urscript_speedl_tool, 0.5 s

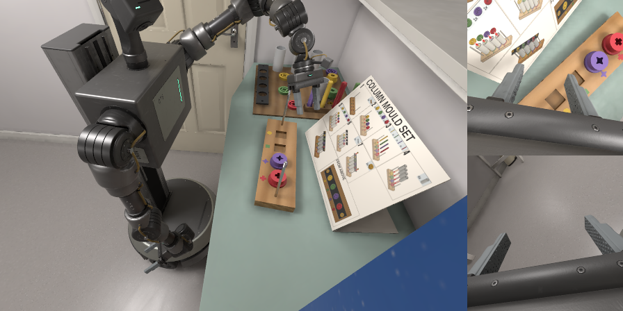R -374 1120 347, -81 37 -46, -32 39 87, 110. L 266 459 636, 22 84 -50, -91 -1 -42, 61. Base. Camera 1487, 2 74 67, 100 -2 0

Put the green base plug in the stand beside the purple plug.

speedl(in_tool([0.000, 0.000, 0.000, 0.00, 0.00, 0.00]), a=5) # right
rq_move(0) # right
speedl(in_tool([-0.109, -0.221, -0.119, 0.09, 0.08, -0.16]), a=5) # left
rq_move(107) # left
set_base([0.000, 0.000, 0.000])
